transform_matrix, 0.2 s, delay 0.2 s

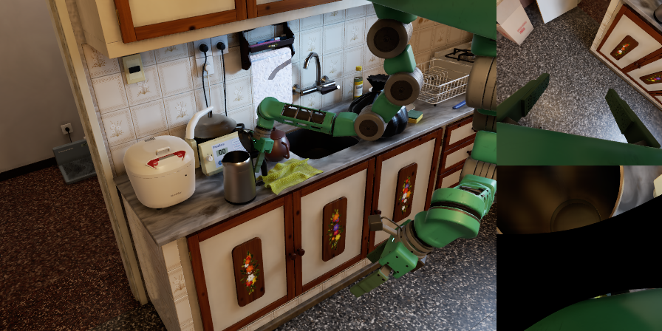R 413 -455 103, 36 13 -92, 35 -94 0, 47. L 322 337 271, 45 -37 -81, -67 -74 -3, 104. Base. Camera 653 944 930, -14 -86 -50, -98 20 -7
right matrix: 0.863 0.351 0.364 0.413 0.324 -0.936 0.134 -0.455 0.388 0.002 -0.922 0.103; gripper: 0.047
left matrix: 0.589 -0.671 0.450 0.322 -0.558 -0.741 -0.374 0.337 0.584 -0.031 -0.811 0.271; gripper: 0.104
base: 0.000 0.000 0.000

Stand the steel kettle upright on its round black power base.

right matrix: 0.864 0.346 0.366 0.416 0.320 -0.938 0.132 -0.454 0.389 0.003 -0.921 0.101; gripper: 0.007
left matrix: 0.589 -0.671 0.451 0.323 -0.558 -0.741 -0.374 0.338 0.585 -0.032 -0.811 0.271
